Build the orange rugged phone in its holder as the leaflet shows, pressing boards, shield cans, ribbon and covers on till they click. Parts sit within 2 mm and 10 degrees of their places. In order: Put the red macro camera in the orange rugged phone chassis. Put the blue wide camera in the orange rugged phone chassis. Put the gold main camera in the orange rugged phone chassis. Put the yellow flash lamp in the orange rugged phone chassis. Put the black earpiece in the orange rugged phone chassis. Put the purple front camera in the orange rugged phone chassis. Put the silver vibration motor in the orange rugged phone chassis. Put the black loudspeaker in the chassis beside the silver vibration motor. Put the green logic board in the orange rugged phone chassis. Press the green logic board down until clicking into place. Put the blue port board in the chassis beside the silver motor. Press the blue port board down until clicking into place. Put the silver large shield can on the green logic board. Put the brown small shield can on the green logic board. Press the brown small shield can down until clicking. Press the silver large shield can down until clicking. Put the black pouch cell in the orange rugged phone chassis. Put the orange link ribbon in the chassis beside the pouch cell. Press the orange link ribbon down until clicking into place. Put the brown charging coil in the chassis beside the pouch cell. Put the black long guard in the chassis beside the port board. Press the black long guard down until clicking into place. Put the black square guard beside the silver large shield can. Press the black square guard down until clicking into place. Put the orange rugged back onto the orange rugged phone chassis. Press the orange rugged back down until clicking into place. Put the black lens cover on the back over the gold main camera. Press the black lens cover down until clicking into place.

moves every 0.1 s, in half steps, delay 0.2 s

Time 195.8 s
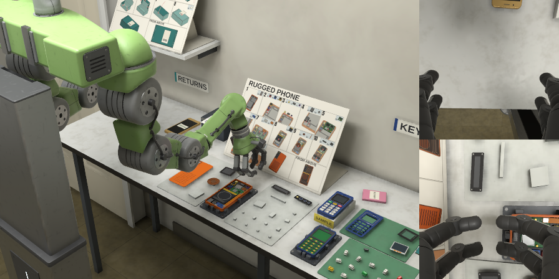C530 R533755631528596493438513422016t518484631i518516631m482516630r482484631e477695568 L423728704500600500576500435126t518574647i518426647m482426647r482574647e396677633

hold
Rt500498502i500502502m500502502r500498502
Rt500486511i500514511m500514511r500486511
Rt500465517i500535517m500535517r500465517
Rt500454513i500547513m500547514r500453513
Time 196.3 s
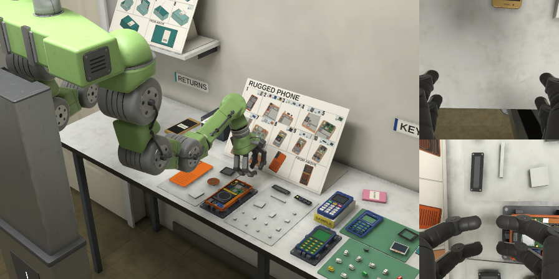C530 R533755631528596494438513422019t518483632i518517632m482517632r482483632e477695568 L423728704500600500576500435126t518574647i518426647m482426647r482574647e396677633

Rt500459504i500542504m500542505r500458504
Rt500475499i500526499m500526499r500474499
Rt500489498i500512498
Rm500504499
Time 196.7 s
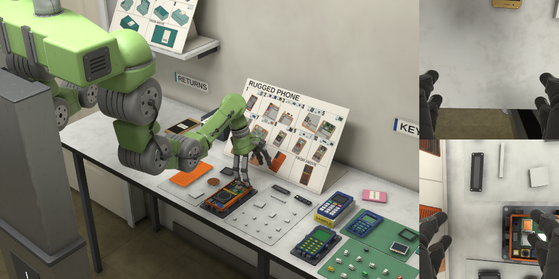C530 R533755631528596494438513422118t518432648i518567648m482567648r482433648e477695568 L423728704500600500576500435126t518574647i518426647m482426647r482574647e396677633

hold
R503502503
R512508514501500499500
R515514516
